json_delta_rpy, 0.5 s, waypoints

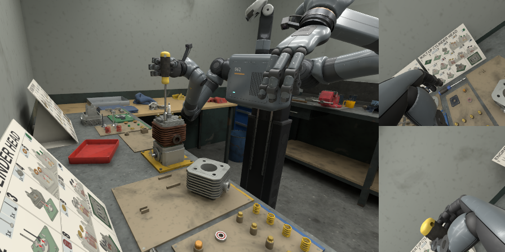R 577 -27 369, 53 85 -1, 85 -53 0, 25, tips 17 24 124, 25 65 125, 6 65 124, -14 63 120. L 540 372 326, 0 0 -100, -100 0 0, 96, tips 17 13 122, 29 -106 123, 6 -107 125, -18 -107 121. Base. Camera 976 585 379, -62 -73 -29, -77 64 4

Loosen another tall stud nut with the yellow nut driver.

{"right": {"position": {"x": 2.5, "y": -1.3, "z": -2.4}, "rotation": {"roll": 0.2, "pitch": 0.6, "yaw": 24.7}, "grip": 0.11, "thumb": {"thumb_x": 8.3, "thumb_y": 47.7, "thumb_z": -23.9}, "index": {"index_x": -2.0, "index_y": -27.7, "index_z": -11.9}, "middle": {"middle_x": 0.0, "middle_y": -12.0, "middle_z": -4.0}, "ring": {"ring_x": 0.1, "ring_y": -7.3, "ring_z": -2.4}}, "left": {"position": {"x": 0.0, "y": -1.4, "z": 0.5}, "rotation": {"roll": 0.1, "pitch": 0.0, "yaw": 0.0}, "thumb": {"thumb_x": -0.1, "thumb_y": -0.1, "thumb_z": 0.0}, "index": {"index_x": 0.0, "index_y": 0.1, "index_z": 0.0}, "middle": {"middle_x": 0.0, "middle_y": 0.1, "middle_z": 0.0}, "ring": {"ring_x": 0.0, "ring_y": -0.1, "ring_z": 0.0}}}
